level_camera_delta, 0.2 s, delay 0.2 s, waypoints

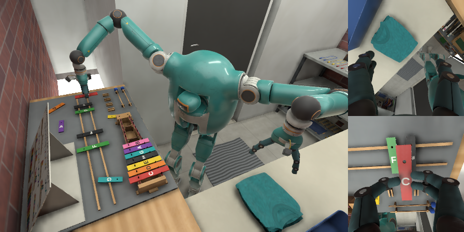R -458 721 987, -1 100 0, -43 0 90, 18, tips 0 -19 130, 12 17 131, -12 17 131. L 400 566 456, 0 100 0, -89 0 46, 126, tips 0 75 145, 12 -74 147, -12 -74 147. Base. Camera 1646, 5 65 76, 100 -8 0

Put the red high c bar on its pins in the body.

R570500430498500500485t500508496i500492497m500494497 L501500500500500500500 B500500500
